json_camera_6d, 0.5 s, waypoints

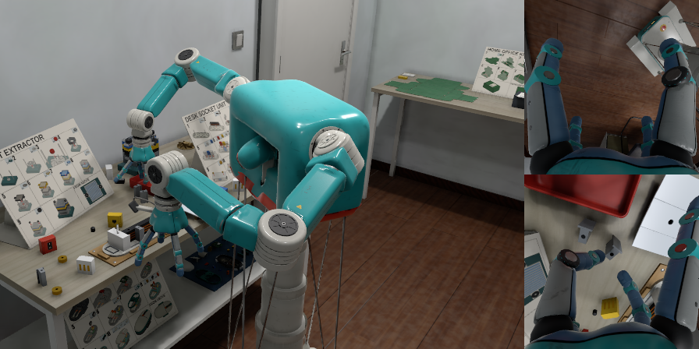R -413 13 1909, -4 91 42, 46 39 -80, 26, tips 0 -20 123, 93 0 111, 0 20 123, -95 0 110. L -210 183 1252, -4 91 41, -44 -39 81, 126, tips 0 73 123, 73 0 123, 0 -73 123, -73 0 123. Base. Camera 912, 4 -91 -41
{"right": {"position": [-0.413, 0.013, 1.909], "rotation": [0.884, -0.159, 0.439, 0.464, 0.390, -0.795], "gripper": 0.026, "thumb": [0.000, -0.020, 0.123], "index": [0.093, 0.000, 0.111], "middle": [0.000, 0.020, 0.123], "ring": [-0.095, 0.000, 0.110]}, "left": {"position": [-0.210, 0.183, 1.252], "rotation": [-0.899, 0.147, -0.414, -0.437, -0.391, 0.810], "gripper": 0.126, "thumb": [0.000, 0.073, 0.123], "index": [0.073, 0.000, 0.123], "middle": [0.000, -0.073, 0.123], "ring": [-0.073, 0.000, 0.123]}, "base": [0.000, 0.000, 0.000]}

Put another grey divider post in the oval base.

{"right": {"position": [-0.417, 0.060, 1.922], "rotation": [0.882, -0.172, 0.438, 0.470, 0.388, -0.793], "gripper": 0.026, "thumb": [0.000, -0.020, 0.123], "index": [0.096, 0.000, 0.108], "middle": [0.000, 0.019, 0.123], "ring": [-0.097, 0.000, 0.108]}, "left": {"position": [-0.211, 0.183, 1.252], "rotation": [-0.899, 0.148, -0.413, -0.437, -0.390, 0.811], "gripper": 0.126, "thumb": [0.000, 0.073, 0.123], "index": [0.073, 0.000, 0.123], "middle": [0.000, -0.073, 0.123], "ring": [-0.073, 0.000, 0.123]}, "base": [0.000, 0.000, -0.001]}
